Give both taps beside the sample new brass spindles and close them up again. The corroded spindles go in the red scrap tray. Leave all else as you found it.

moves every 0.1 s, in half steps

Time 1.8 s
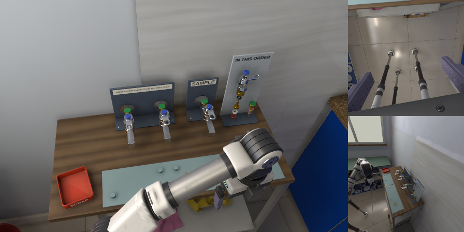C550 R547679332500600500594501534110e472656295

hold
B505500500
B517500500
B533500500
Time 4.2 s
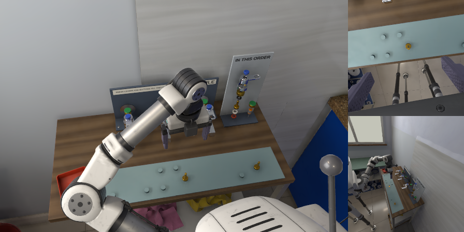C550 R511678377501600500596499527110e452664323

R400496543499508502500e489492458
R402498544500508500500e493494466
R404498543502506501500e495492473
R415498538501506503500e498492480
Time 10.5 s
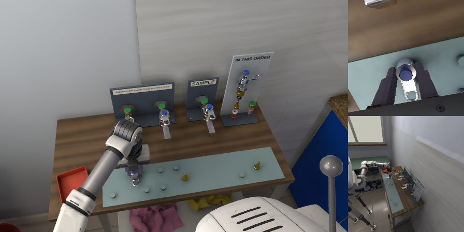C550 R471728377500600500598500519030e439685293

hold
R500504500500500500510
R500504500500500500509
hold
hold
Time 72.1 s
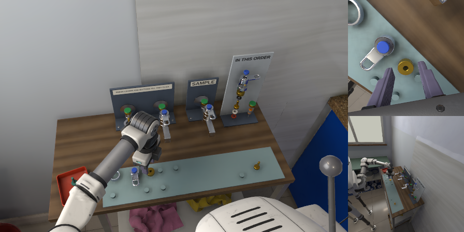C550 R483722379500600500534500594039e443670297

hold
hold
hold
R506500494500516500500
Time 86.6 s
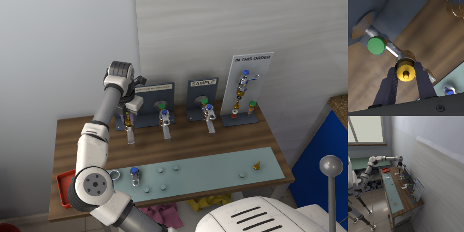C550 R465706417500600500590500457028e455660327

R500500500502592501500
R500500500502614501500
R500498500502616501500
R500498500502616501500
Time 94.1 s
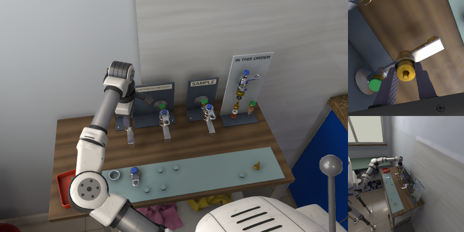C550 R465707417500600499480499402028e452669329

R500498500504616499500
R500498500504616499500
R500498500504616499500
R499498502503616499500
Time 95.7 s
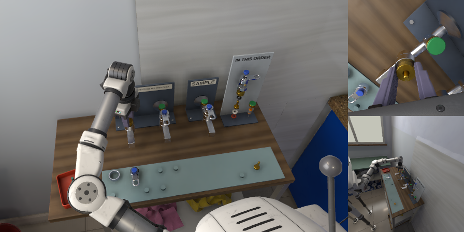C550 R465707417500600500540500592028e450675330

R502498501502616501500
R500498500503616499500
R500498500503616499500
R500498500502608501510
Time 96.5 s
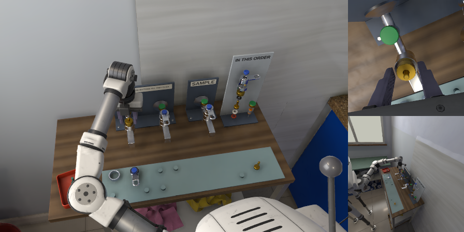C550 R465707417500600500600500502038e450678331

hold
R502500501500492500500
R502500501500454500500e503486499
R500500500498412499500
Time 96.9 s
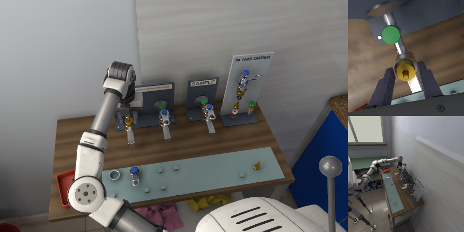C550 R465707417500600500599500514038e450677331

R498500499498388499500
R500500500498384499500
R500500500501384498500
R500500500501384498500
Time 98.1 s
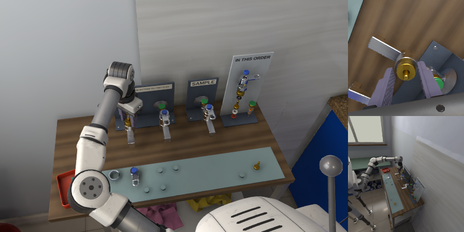C550 R465707417500600500413500549038e453665327

R500500500498384499500e503494499
R500500500498384499500e499504502
R500500500500384500500
R500500500500384500500e497506501
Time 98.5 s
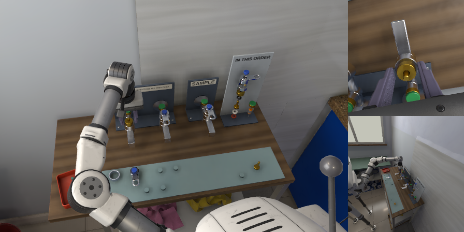C550 R465707417500600500405500468038e453664327

R500498500500384500500
R500502500498384499500e500500500
R500500500498384499500e498504499
R500500500498384499500
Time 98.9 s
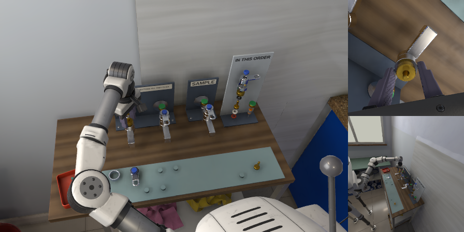C550 R465707417500600500460500408038e453665327

R500500500500384500500e500500500
R500500500500384500500e498504499
R500502500498384499500
R500500500498386499500e502494501
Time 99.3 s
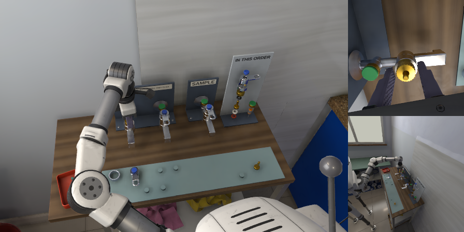C550 R465707417500600500541500409038e453664327

R502498501500392500500e498502499
R500500500500404500462
R500500500498434499500
R500500500498464499500
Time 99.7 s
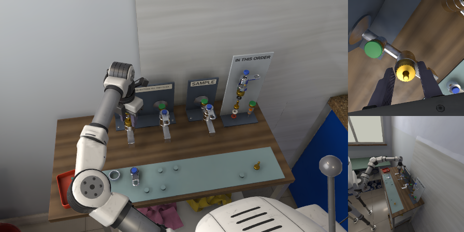C550 R465707417500600500589500454038e454663327

R500500500500484500500
hold
hold
hold
hold
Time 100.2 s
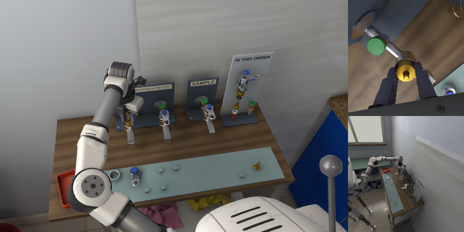C550 R465707417500600500592500460027e454662327

R501500498500544500500
R501500498502588501500
R500500500502610501500
R500500500502610501500
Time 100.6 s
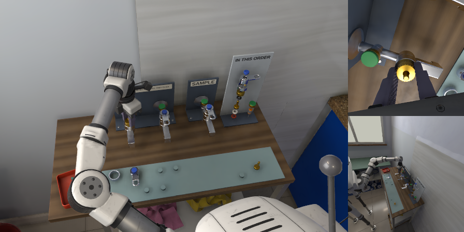C550 R465707417500600500562500421027e453665328

R500500500502610501500
R500498500502610501500
R500498500503610499500
R500498500503608499500
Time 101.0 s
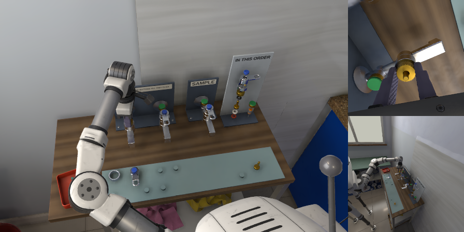C550 R465707417500600499487499401027e451670329

R499498502504608499500
R499498502504608499500
R499498502503608499500e492526504
R499498502503610499500
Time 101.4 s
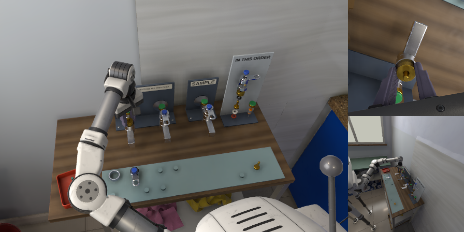C550 R465707416499600499422499438027e450674330

R499498502503610497500e498502495
R499498502503610497500
R499498502503608497500
R501498503503608499500
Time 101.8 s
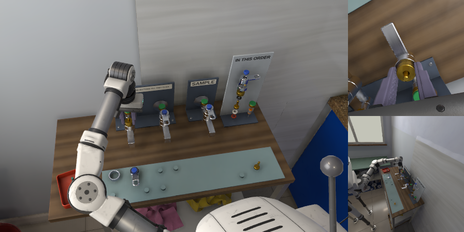C550 R465707416499600499401499512027e450675330

R501498503503608499500e501492496
R501498503501610498500
R501498503501610498500
R501498503501610498500e499504502
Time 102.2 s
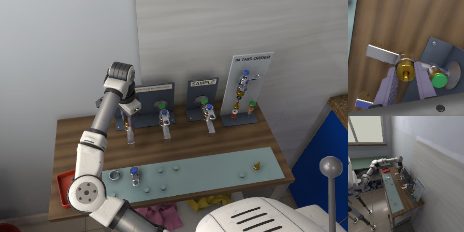C550 R465707416499600500438500579027e450675330

R502498501501608498500e502486494
R502498501501608498500
R502498501501612498500
R502498501503606499500
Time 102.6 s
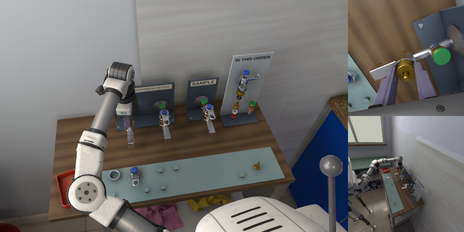C550 R465707417500600500509500600028e450675330

R500498500502572501500
hold
hold
hold
R502498501500504500500
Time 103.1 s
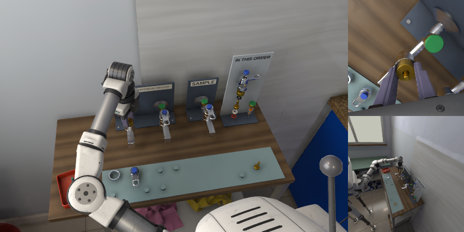C550 R465707417500600500538500592027e450676330

R502498501500510500500e503492499
R502500501500532500500e505478493
R500500500502552501500
R500500500502544501500
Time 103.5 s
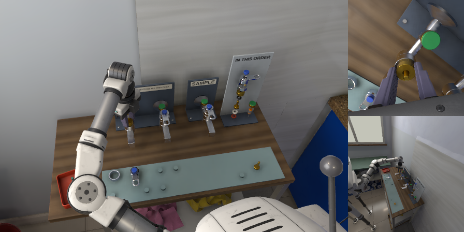C550 R465707417500600500553500585028e450674330

hold
hold
hold
R500500500500506500510
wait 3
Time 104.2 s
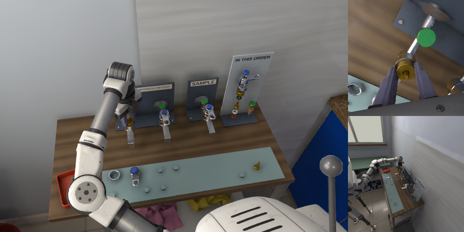C550 R465707417500600500560500580028e450674330

hold
hold
hold
hold
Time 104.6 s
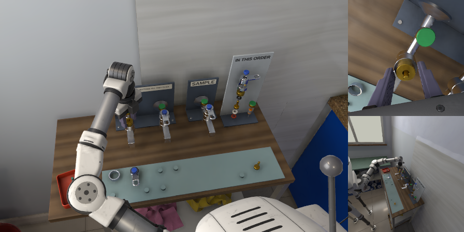C550 R465707417500600500561500579038e450674330

R500494500
R500484500
R500472500
R500462500
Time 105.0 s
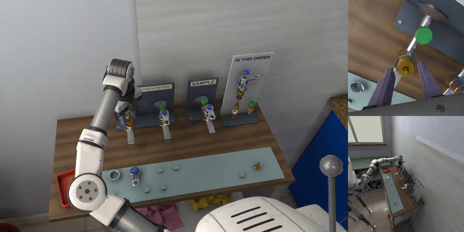C550 R465703417500600500561500579038e451673330

R496466488500506500511
R490480463500520500500
R483500435500530500500
R478518412500532500500
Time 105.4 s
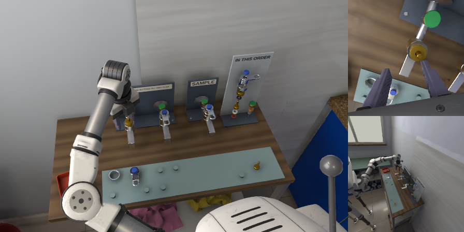C550 R462700407500600500572500569049e449672324

R478532401500532500500e466508393
R476540398500534500500e474500387
R478544401500534500500e478514393
R478552405500534500500e480532400
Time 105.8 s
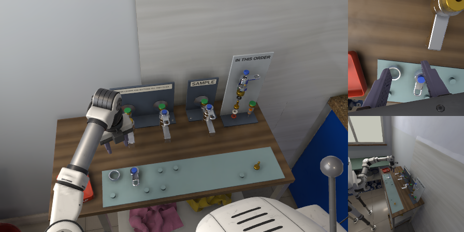C550 R457709386500600501587500550049e442674301

R481556417500532500500e492518408
R485558433498532499500e497514425
R490550456498534499500e496522450
R495538479500534500500
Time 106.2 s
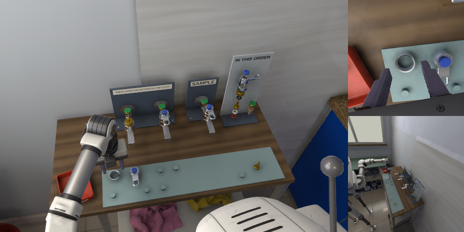C550 R454720374500600500596500527049e441679285

R498522493500526500500
hold
R500502500
hold
hold
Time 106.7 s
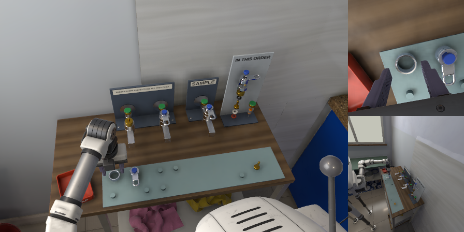C550 R454722374500600500598500519049e440681284

R500516500
R501530498
R501532498
R500522500500500500460
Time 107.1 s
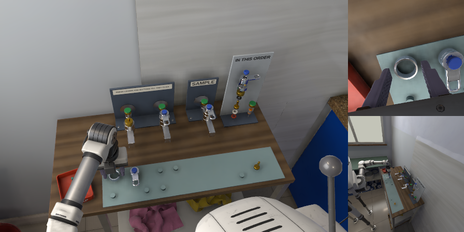C550 R454727374500600500598500519049e440684284

R500514500500500500460
R500508500500500500460
R500502500500500500460
R500502500500500500490
R500502500500500500490
R500502500500500500490
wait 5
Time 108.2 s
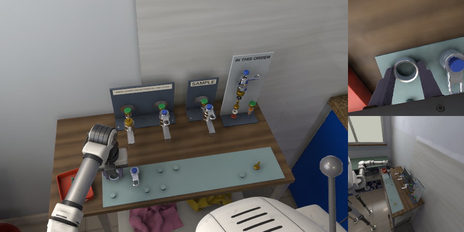C550 R454729374500600500598500519037e440685284

R500486500
R501468504
R503442516
R506426532
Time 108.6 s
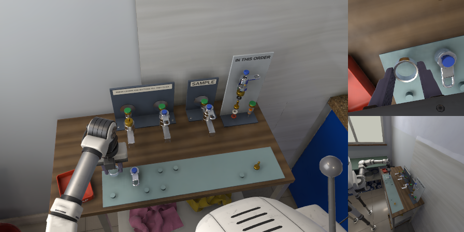C550 R454720376500600500598500519037e440682286

R512420555
R518426574
R520434588
R522442593
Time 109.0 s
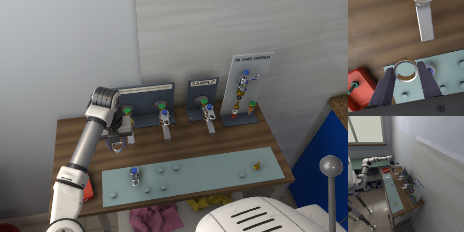C550 R458705391500600500598500519037e443673302

R523450597
R523458597
R521470592
R519482579499500502500
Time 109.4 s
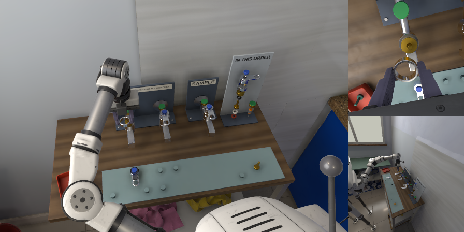C550 R463697411500600500598500519037e450667323

R513498553
R506508530
R500508513
hold
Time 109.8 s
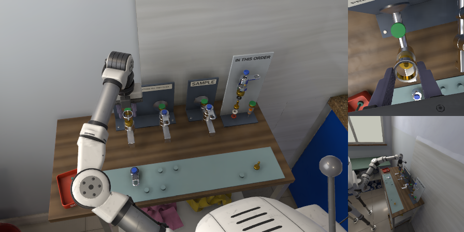C550 R465697417500600500598500519037e453667330

hold
hold
R501522498
R501540498
R500542500
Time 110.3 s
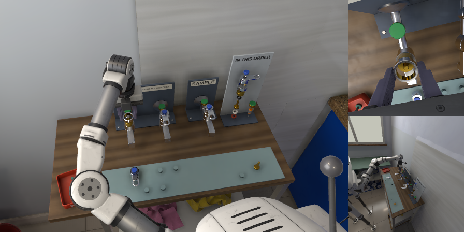C550 R465702416500600500598500519037e452669330

R500530500501500498500
R500522500
R500514500
R500508500
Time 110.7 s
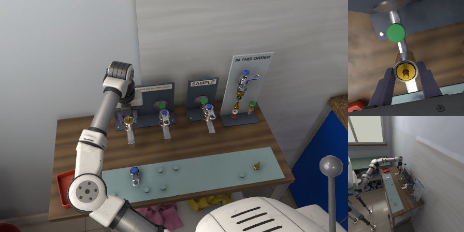C550 R465706417500600500598500519037e451672329

hold
hold
R500504500500500500510
R500504500500500500509
hold
